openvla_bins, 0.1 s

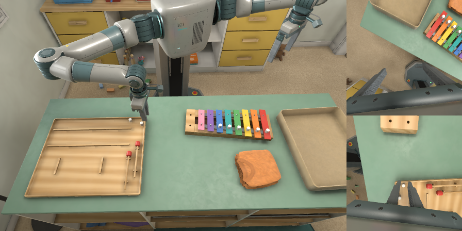R -133 2 961, 2 57 82, -18 81 -56, 25. L 516 -301 970, 1 57 82, -79 50 -34, 128. Base. Camera 1658, -1 -57 -82

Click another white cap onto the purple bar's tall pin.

124 132 134 128 128 128 50 128 128 128 128 128 128 255 128 128 128
